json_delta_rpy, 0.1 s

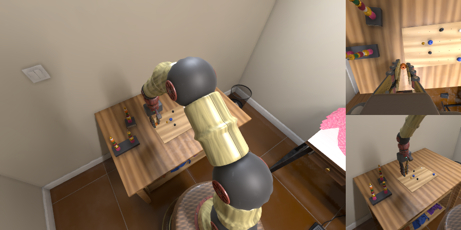R 580 187 170, 0 0 -100, 32 -95 0, 17. Base. Camera 50 181 977, 57 -11 -81, -18 -98 0

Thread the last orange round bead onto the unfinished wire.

{"arm": {"position": {"x": -3.7, "y": 21.2, "z": 8.1}, "grip": 0.07}}
